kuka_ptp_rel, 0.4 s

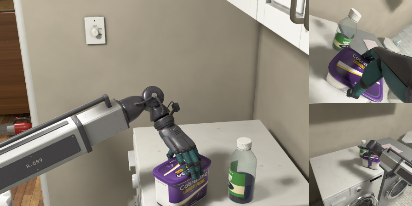R joints -19 105 105 -37 -89 68, 672 103 112, 5 -2 -100, 61 -79 5, 93, tips 15 -15 120, 21 108 117, 4 106 122, -12 109 117, -28 97 101. Torso joints 508. Camera 480 -1005 806, 8 92 -39, 99 -10 -2

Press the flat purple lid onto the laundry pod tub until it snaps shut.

PTP_REL {A1 0.03, A2 0.98, A3 1.8, A4 0.02, A5 -0.76, A6 -0.60}
GRIP(92.2)
SET_ring({ring_x -0.1, ring_y 0.3, ring_z 0.0})
